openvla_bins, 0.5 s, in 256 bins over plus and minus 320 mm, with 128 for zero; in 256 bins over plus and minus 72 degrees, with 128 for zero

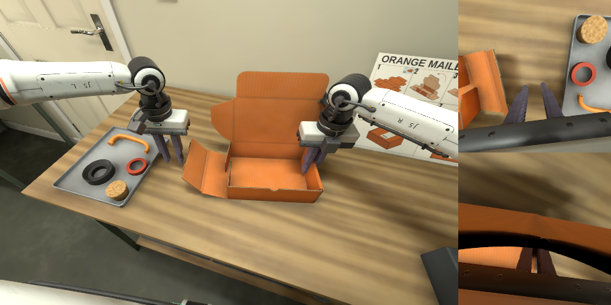R 241 49 575, 0 66 76, 100 4 -4, 9. L -168 16 576, 0 66 75, -100 -5 4, 30. Base. Head 9 49. Camera 1297, 0 -66 -75

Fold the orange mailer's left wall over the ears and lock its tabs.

128 128 128 128 128 128 16 158 120 115 128 127 127 135 128 128 128 128 128
